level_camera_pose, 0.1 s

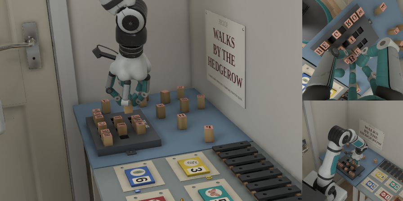R -85 451 1259, -10 95 30, 98 5 18, 16, tips 0 -23 147, 26 -9 108, 7 10 147, -7 10 146, -26 -8 108. Camera 559, -2 34 94, 100 6 0
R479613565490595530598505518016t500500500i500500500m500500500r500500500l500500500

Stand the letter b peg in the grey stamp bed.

R476616556487595529597505524001t500509496m498494497r503493496
